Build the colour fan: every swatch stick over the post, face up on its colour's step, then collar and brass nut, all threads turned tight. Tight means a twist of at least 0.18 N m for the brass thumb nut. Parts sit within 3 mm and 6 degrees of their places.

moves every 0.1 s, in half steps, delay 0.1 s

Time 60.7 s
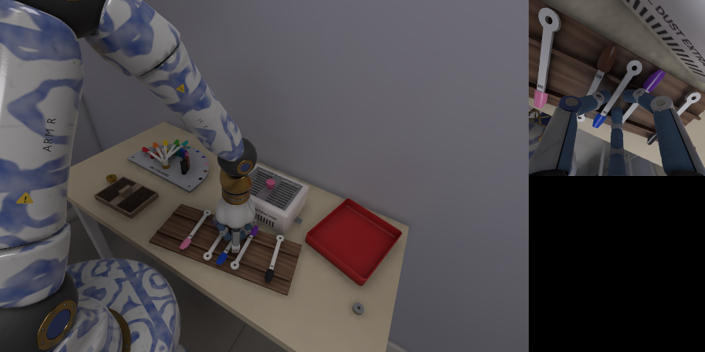C540 R494633352500600500592500462022t500481647i516510647m483510647e453505325

Rt500506500i496497500m504497500
Rt500506500i496498500m504497500
Rt500501500i495498500m505497500
Rt500504498i497498498m504498498
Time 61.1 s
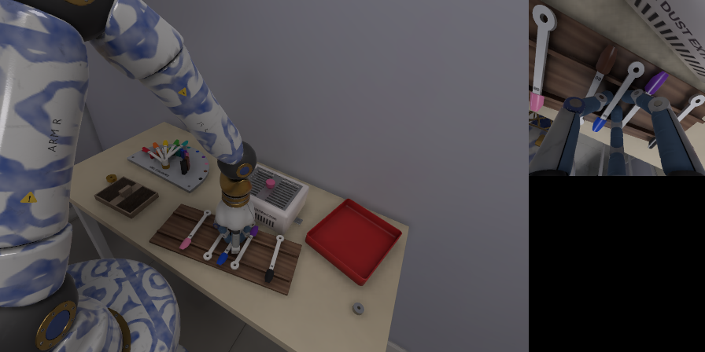C540 R494634352500600500592500462015t500485648i514508647m486508647e453506326

Rt500505497i497497497m504497497
R500498500t500507497i497496498m503497498
R500486500t500506498
R500470500499498498500i496497498m503497498
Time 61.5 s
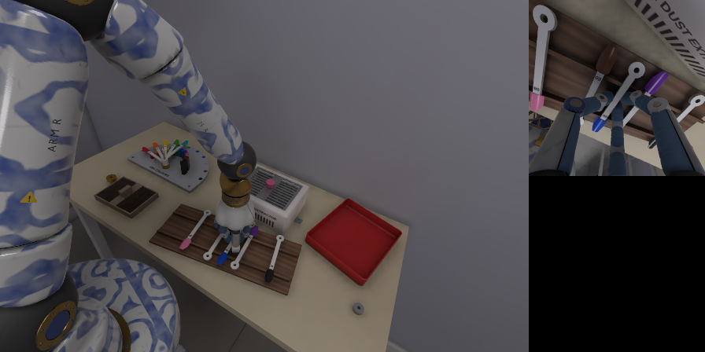C540 R494634352500600500592500462012t500486647i511508646m489508646e453505326

R498444504499484498500
R493422510500466500500
R481414525500444500500
R469420546500428500500i498496499m502497499
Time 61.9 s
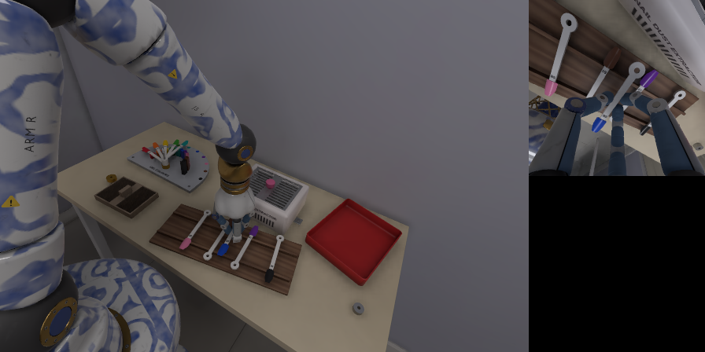C540 R493623353500600500596500473010t500486647i510508646m490508646e450501318

R455444568498420501500
R446468582498418501500
R440488589498418501500
R440496592500418500500
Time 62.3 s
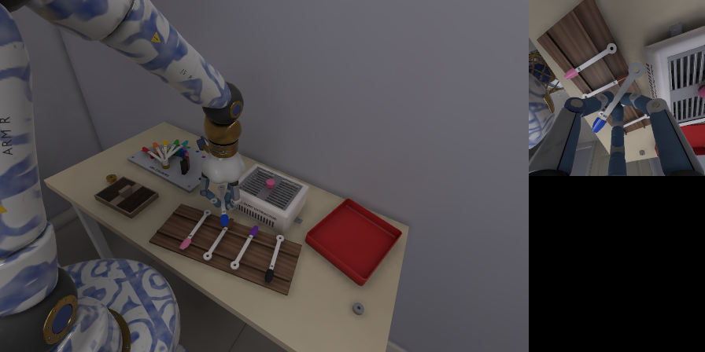C540 R485611366500600500596500527010t500486647i510508646m490508646e446499313

R438500593500418500500e486520546
R439500590501420502500e487522548
R439500590501420502500
R441500590501420502500
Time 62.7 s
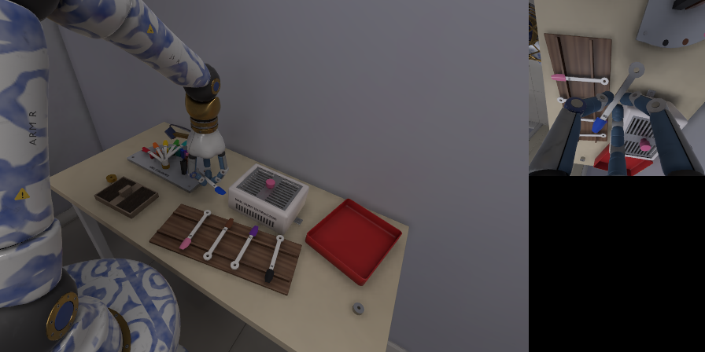C540 R472610385500600499565500576010t500486647i510508646m490508646e444503323

R441500590500418500500
R440500592502418499500
R437500591503418500500
R439500590501418502500
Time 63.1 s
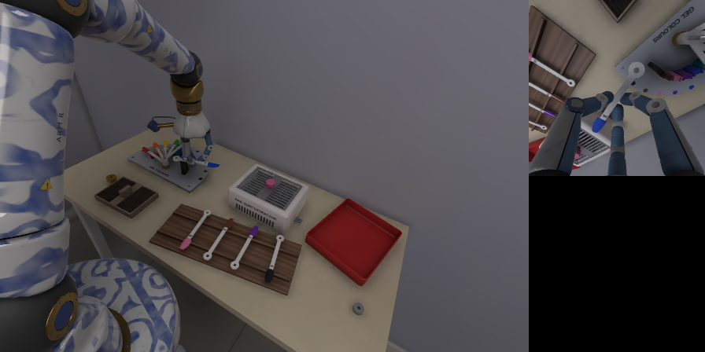C540 R459610403501600499512501599010t500486647i510508646m490508646e443509334

R441500590501420502500
R441500590501420502500
R444500586502424499500
R450502575502430499500
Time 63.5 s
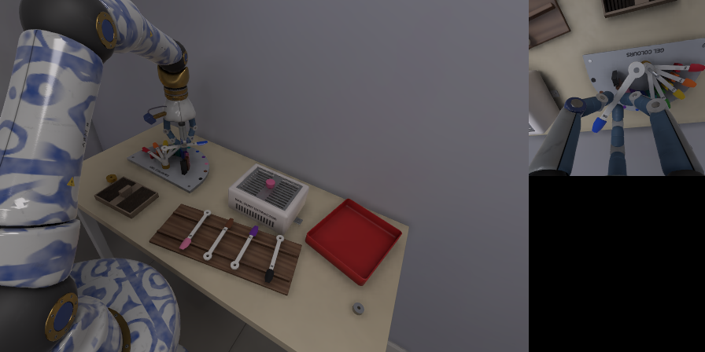C540 R446610422500600499455501589010t500486647i510508646m490508646e443520346

R463510555503448500500
R478518535501464502500
R489518515
R496512505502494499500
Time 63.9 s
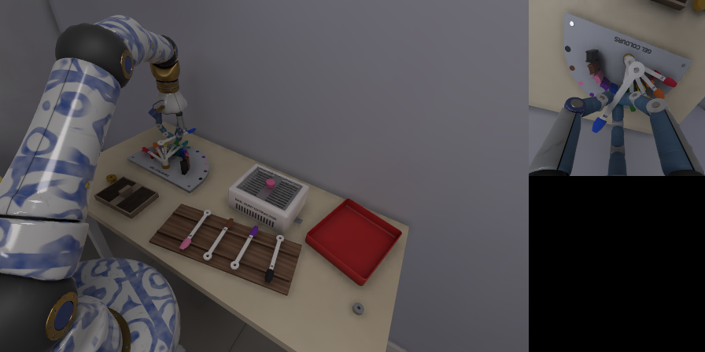C540 R439612434500600499424500565010t500486647i510508646m490508646e441532355

hold
R500502500
hold
hold
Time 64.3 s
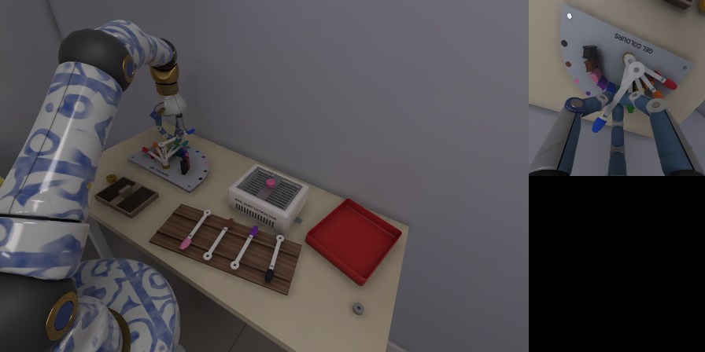C540 R438614435500600500422500563010t500486647i510508646m490508646e441533355

hold
R502504499499500498500
R503508498498500497500
R502510499
R502508499499500498500
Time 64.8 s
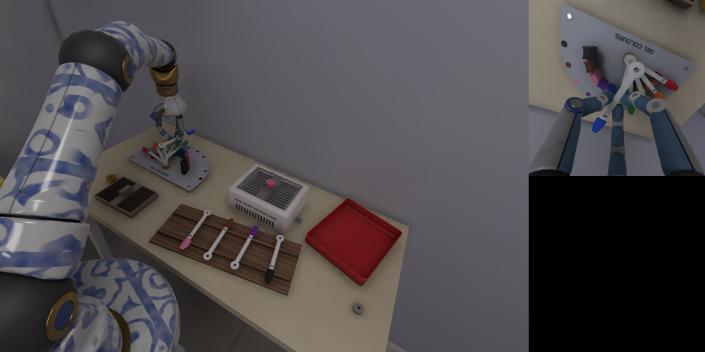C540 R438615435502600499422502563010t500486647i510508646m490508646e440534356

R502508499
R500508500
hold
hold
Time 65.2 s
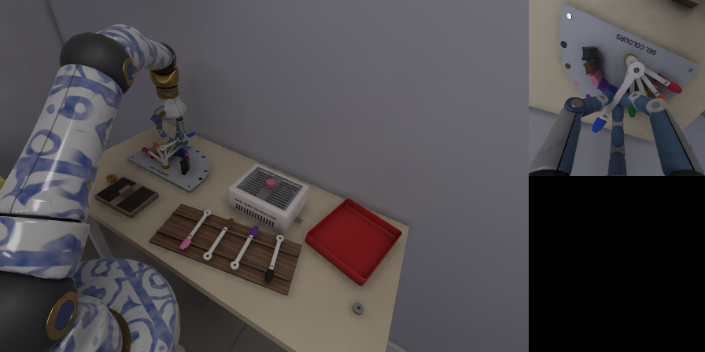C540 R438617435502600499422503563010t500486647i510508646m490508646e440535356

hold
R500512500
R500524500
R500530500
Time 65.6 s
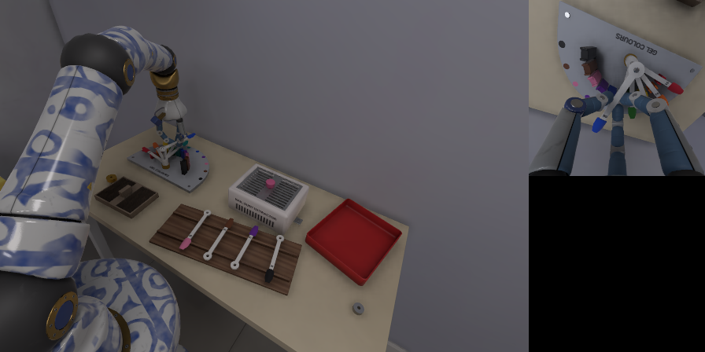C540 R438619435502600499422502563010t500486647i510508646m490508646e440535356

R500530497t500504498i498498499m502498499
R500522500t500501500i499499500m501499500
R500512500t500499500i501500500m499500500
R500504500t500499500i502500500m498501500
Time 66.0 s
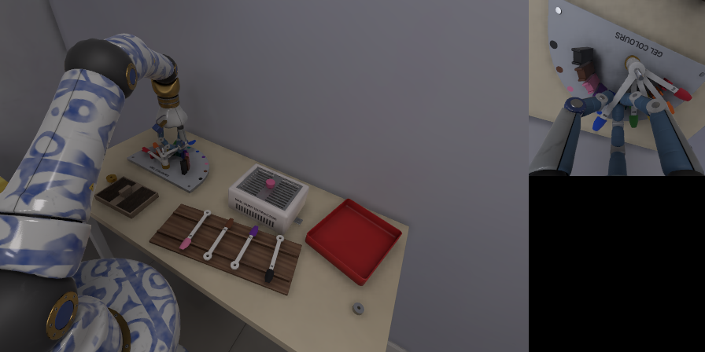C540 R438624435502600499422503563011t500485648i510508646m490508646e440537357

Rt500498500i502501500m498501500
Rt500498500i503501500m497501500
Rt500494499i505503500m494502500
Rt500495499i505502500m494502500
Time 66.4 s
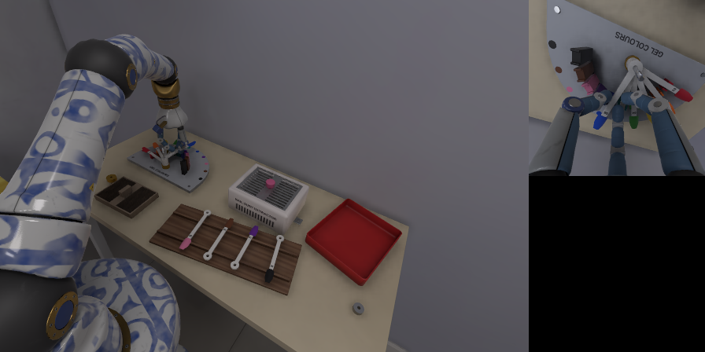C540 R438625435502600499422503563016t500483648i512509646m487509646e440537358

Rt500497499i505501500
Rm498500501
R500498500
R500486500
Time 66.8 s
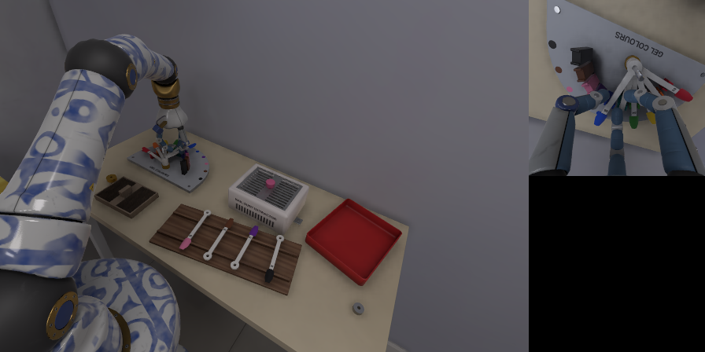C540 R438625435502600499422503563026t500479647i518511646m482511646e440537358

R500470497t500502500i499499500m501499500
R508444487500498500500t500503499i497498499m504498498
R519430472500496500500t500502500i499499501m501499500
R536442447500494500500t500502499i498499499m503498499e513430452
